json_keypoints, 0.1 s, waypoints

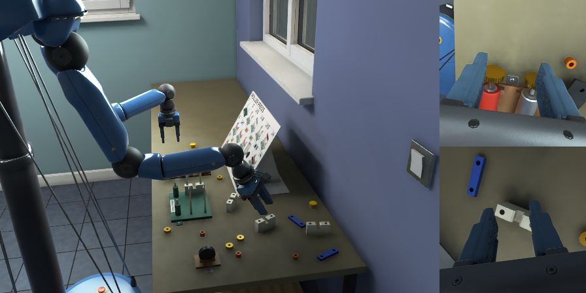R 585 -431 104, 44 -19 -88, -80 -53 -29, 38. L 516 259 102, 0 0 -100, 95 -30 0, 57. Base. Camera -65 -1420 868, 40 81 -42, 89 -46 -3
{"right": {"points": [531.5, -408.4, 209.1, 608.0, -415.4, 112.4, 561.7, -446.4, 95.5]}, "left": {"points": [516.2, 259.4, 222.1, 552.8, 247.8, 102.1, 479.4, 271.1, 102.2]}, "base": [0.0, 0.0, 0.000]}

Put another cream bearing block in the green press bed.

{"right": {"points": [531.9, -407.7, 209.3, 608.4, -414.7, 112.6, 562.1, -445.7, 95.8]}, "left": {"points": [516.4, 260.0, 221.8, 552.7, 248.0, 101.8, 479.3, 271.3, 101.9]}, "base": [3.7, -94.9, 0.005]}
